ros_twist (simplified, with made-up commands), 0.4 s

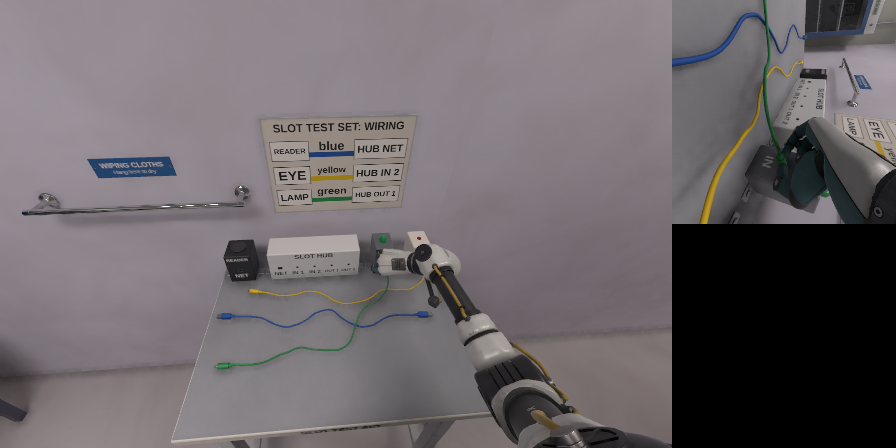R 584 -401 54, 73 -20 -65, 26 97 0, 3, tips 17 33 108, 19 56 109, 7 45 63, -10 43 56, -22 42 51. Base. Camera 74 -36 706, 73 -29 -62, -37 -93 0

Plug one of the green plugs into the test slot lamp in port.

twist: {linear: {x: 0.001, y: 0.003, z: 0.001}, angular: {x: 0.00, y: 0.00, z: 0.00}}
gripper: {position: 0.004}
thumb: {thumb_x: -0.006, thumb_y: -0.052, thumb_z: 0.033}
index: {index_x: -0.009, index_y: 0.058, index_z: 0.038}
middle: {middle_x: 0.000, middle_y: 0.000, middle_z: 0.000}
ring: {ring_x: 0.000, ring_y: 0.000, ring_z: 0.000}
little: {little_x: 0.000, little_y: 0.000, little_z: 0.000}
cmd_vel: {linear: {x: 0.000, y: 0.000}, angular: {z: 0.000}}
